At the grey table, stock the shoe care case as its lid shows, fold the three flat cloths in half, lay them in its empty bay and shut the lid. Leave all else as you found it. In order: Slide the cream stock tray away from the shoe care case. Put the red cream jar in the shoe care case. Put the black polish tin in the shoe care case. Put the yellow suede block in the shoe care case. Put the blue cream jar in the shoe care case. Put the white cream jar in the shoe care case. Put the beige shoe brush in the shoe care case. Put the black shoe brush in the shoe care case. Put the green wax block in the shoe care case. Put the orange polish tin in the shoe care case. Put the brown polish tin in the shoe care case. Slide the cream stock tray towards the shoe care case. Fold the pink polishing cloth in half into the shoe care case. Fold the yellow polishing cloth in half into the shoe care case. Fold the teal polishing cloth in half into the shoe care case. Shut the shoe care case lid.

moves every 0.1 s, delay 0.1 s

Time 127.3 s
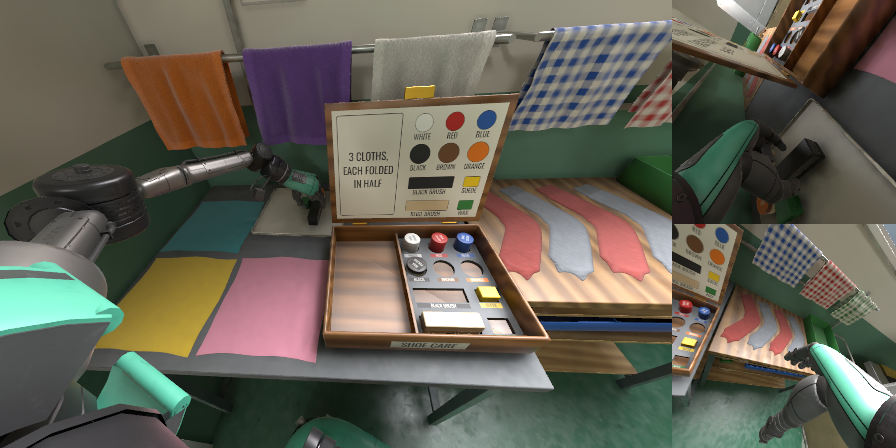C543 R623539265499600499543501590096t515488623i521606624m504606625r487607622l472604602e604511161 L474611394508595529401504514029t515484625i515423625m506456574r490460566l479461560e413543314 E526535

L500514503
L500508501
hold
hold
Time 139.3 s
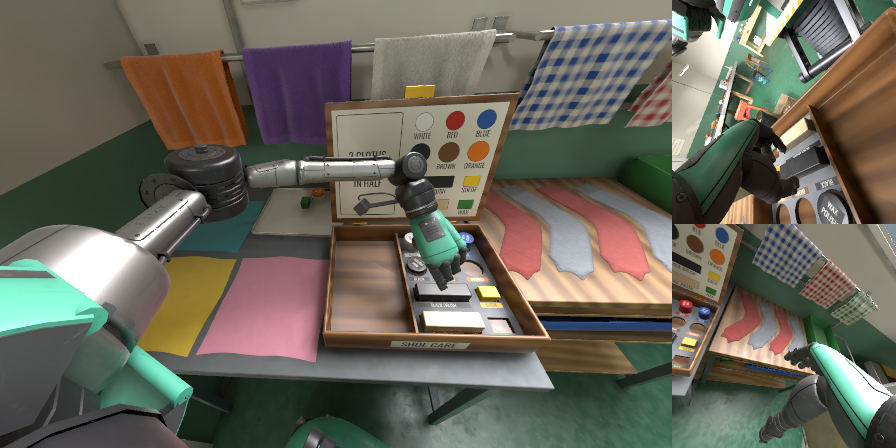C543 R623539265499600499543501590096t515488623i521606624m504606625r487607622l472604602e604511161 L543600319533594503483503599025t515481624i515425625m506457574r490460566l478461560e448542323 E526535

L462493509499484498500e450495492
L462495510499484498500
L463497510500484499500t500501500i500499500
L464498510500484499500
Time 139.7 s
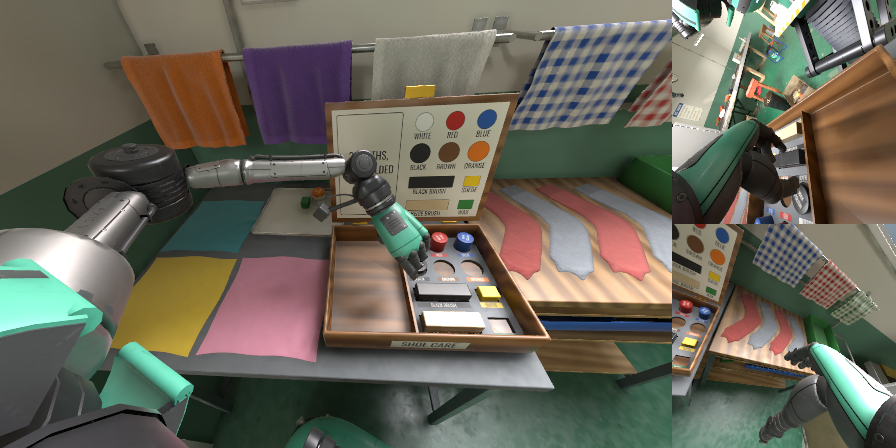C543 R622539265499600499543501590096t515488623i521606624m504606625r487607622l472604602e604511161 L527597323534593511460504592025t515481624i515425625m506457574r490460566l478461560e426540320 E526535

L464499511500485499500
L462500512500485498500
L459500513500485498500e462495474
L457500514500486499500
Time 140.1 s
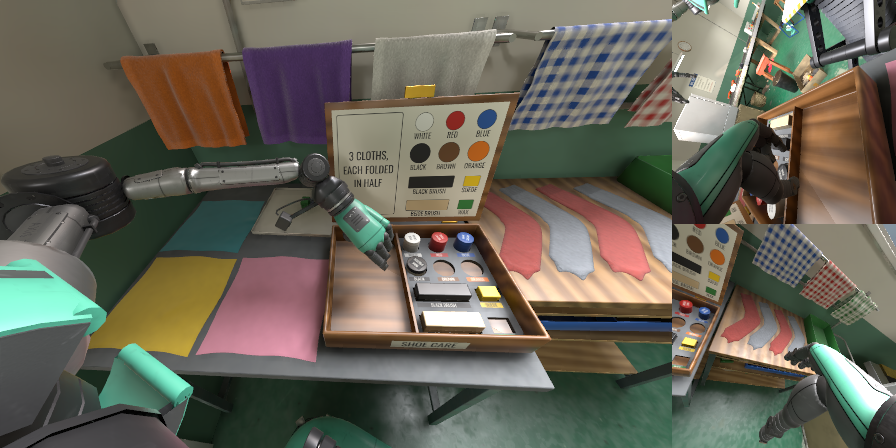C543 R623539265499600499543501590096t515488623i521606624m504606625r487607622l472604602e604511161 L512596328533592519440505580026t515482624i515425625m506457574r490460566l478461560e408540311 E526535

L456500515500486499500
L456501516500486499500
L456501517500486499500
L458501518500485499500
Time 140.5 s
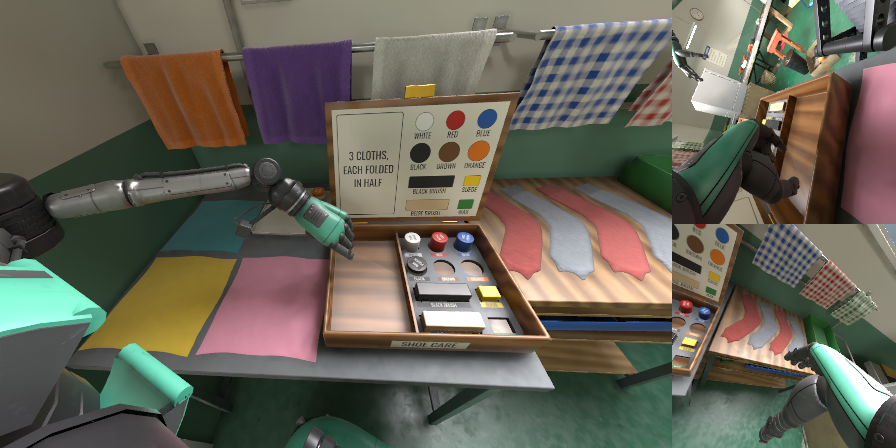C543 R623539265499600499543501590096t515488623i521606624m504606625r487607622l472604602e604511161 L493596335530592526425506566026t515482624i515424625m506457574r490460566l478461560e393538298 E526535

L460500520500485499500
L464500520500486499500
L467501521501486498500
L473501522501485498500
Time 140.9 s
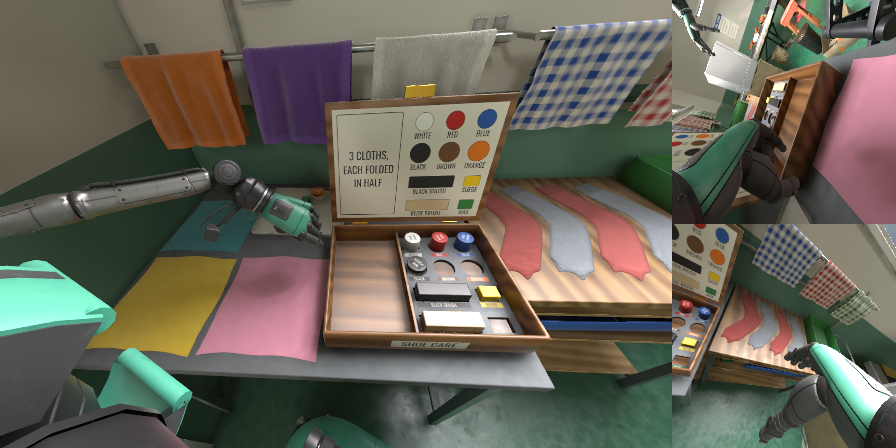C543 R623539265499600499543501590096t515488623i521606624m504606625r487607622l472604602e604511161 L476597343526591532413508548026t515482624i515424625m506457574r490460566l478461560e385536286 E526535

L479501523500486499500
L484502526500489499500
L488504529500492500500
L490507534500494500500
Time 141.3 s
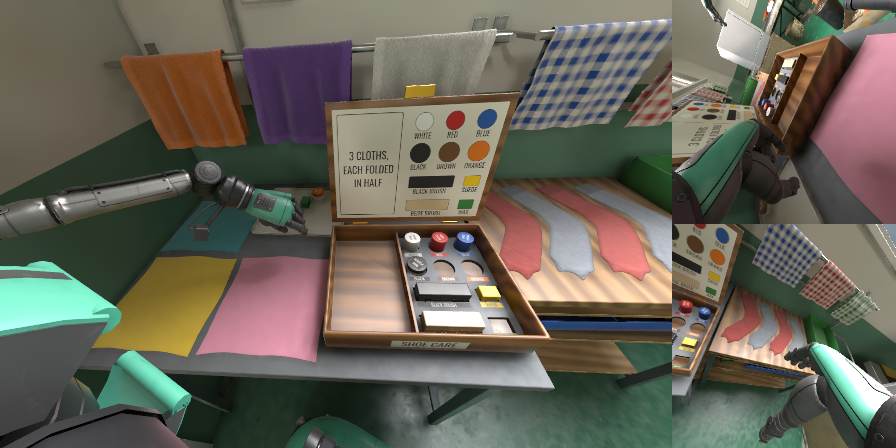C543 R622539265499600499543501590096t515488623i521606624m504606625r487607622l472604602e604511161 L466597353521590537405510530026t515482624i515424625m506457574r490460566l478461560e383536283 E526535

L492509539500495500500
L493510542501495499500
L495511543501495499500
L497511543501495500500e521505527
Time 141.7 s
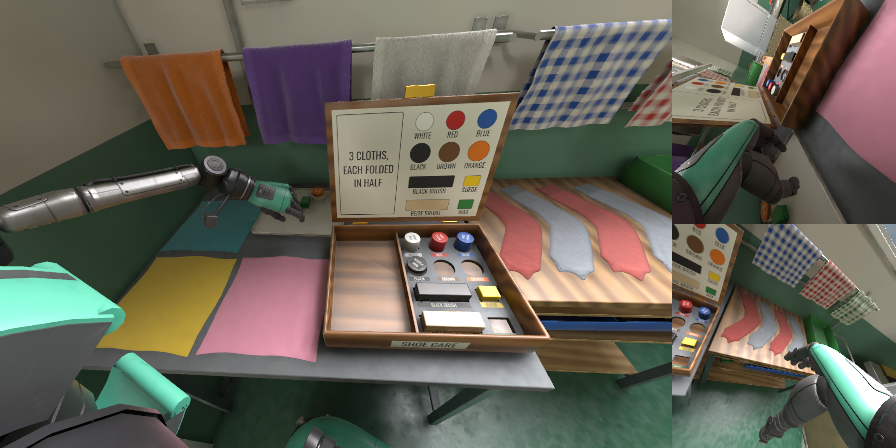C543 R622539265499600499543501590096t515488623i521606624m504606625r487607622l472604602e604511161 L462601369519590538403511522026t515482624i515424625m506457574r490460566l478461560e388538291 E526535

L500510543501496500500e524503527
L503508543501497500500
L505509544
L507509543
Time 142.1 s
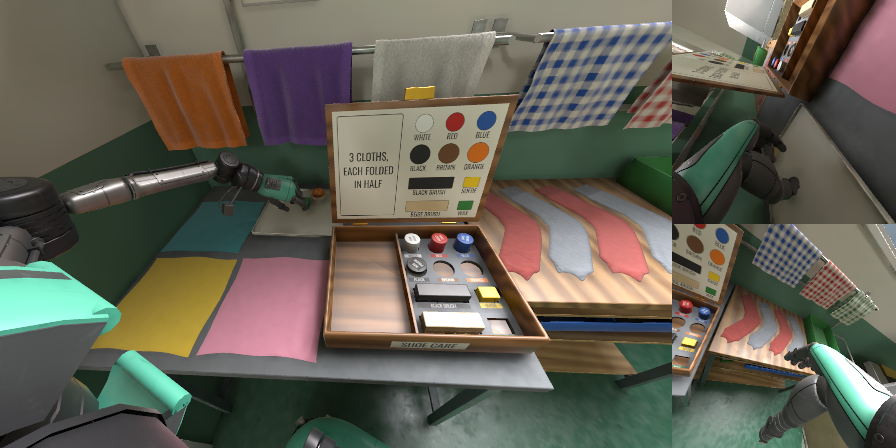C543 R623539265499600499543501590096t515488623i521606624m504606625r487607622l472604602e604511161 L461606388517590540402511517026t515482624i515424625m506457574r490460566l478461560e399541303 E526535

L507510539
L506512531
L504515522e535519515
L502514513e526517509
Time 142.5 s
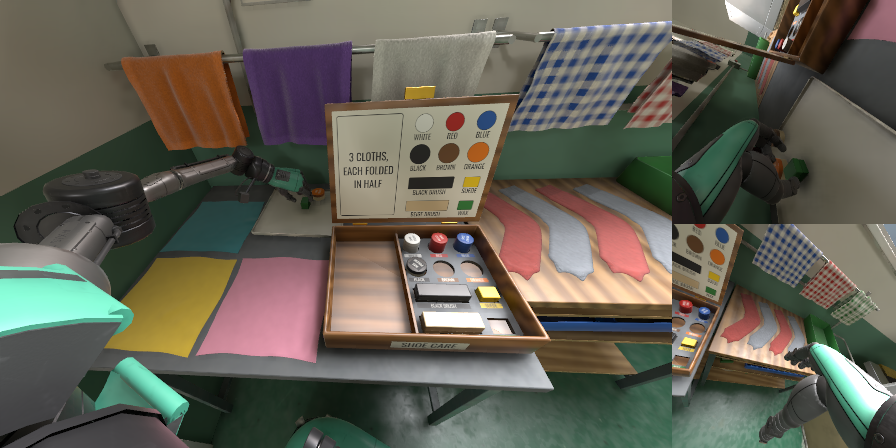C543 R623539265499600499543501590096t515488623i521606624m504606625r487607622l472604602e604511161 L464610404517590539402511517026t515482624i515424625m506457574r490460566l478461560e416547315 E526535

L501514507e517513504
L500507503e509506502
Le503503501
hold
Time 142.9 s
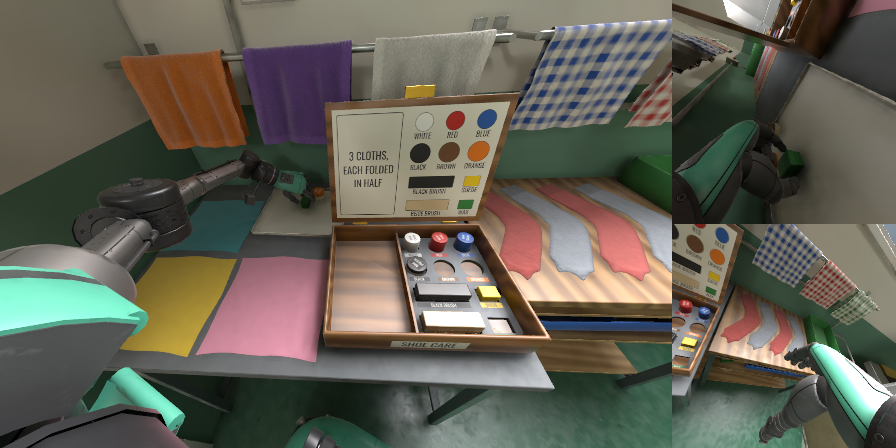C543 R623539265499600499544501590096t515488623i521606624m504606625r487607622l472604602e604511161 L465616408517590540402511517026t515482624i515424625m506457574r490460566l478461560e425552317 E526535

hold
L500500500
hold
L500500500
hold
Lt500499500i500501500
Lt500495500i500505500
hold
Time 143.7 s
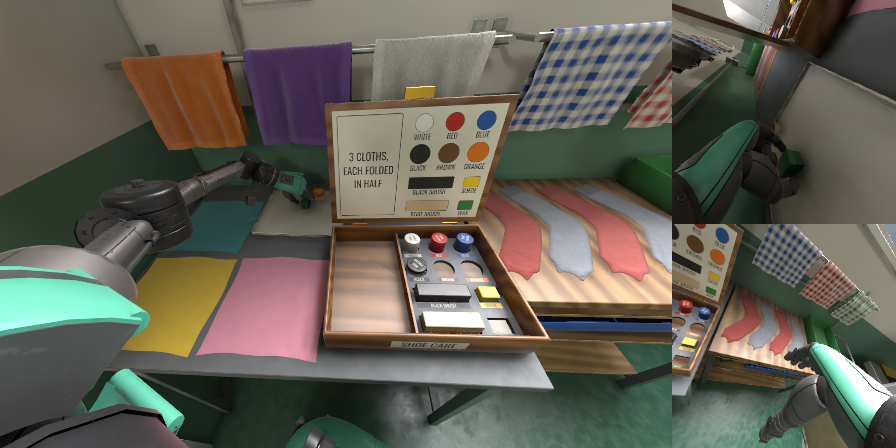C543 R623539265499600499543501590096t515488623i521606624m504606625r487607622l472604602e604511161 L465616408517590540402511517026t515482624i515425625m506457574r490460566l478461560e425552317 E526535

Li500505500
Lt500496500i500505500
Li500505500
Lt500497500i500505500
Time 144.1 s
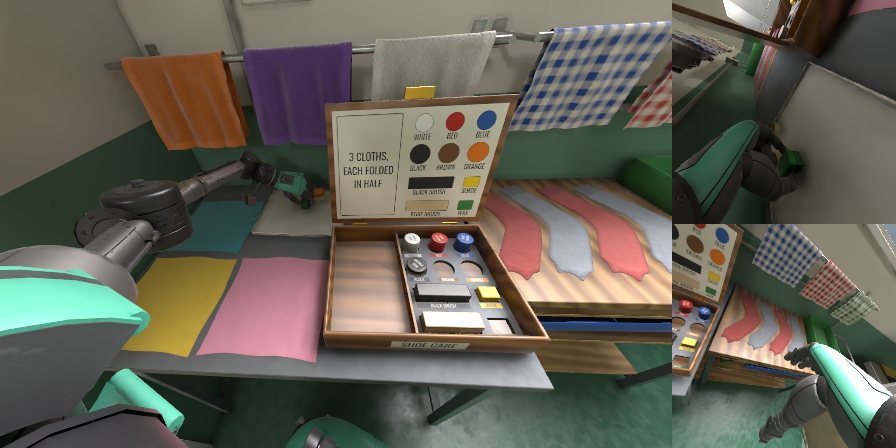C543 R623539265499600499543501590096t515488623i521606624m504606625r487607622l472604602e604511161 L465616408517590540402511517018t515477624i515430625m506457574r490460566l478461560e425552317 E526535

Lt500496500i500505500
Li500505500
Li500504499
Lt500493498i501508497m500500498r500500498l501500498
